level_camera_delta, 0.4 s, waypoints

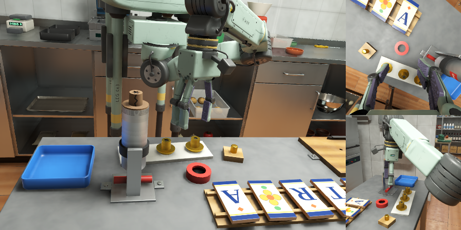R 69 248 554, 0 99 -10, -78 -6 -63, 70. Camera 386, 4 41 91, 100 -9 0

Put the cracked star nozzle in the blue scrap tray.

R441424495476541493500
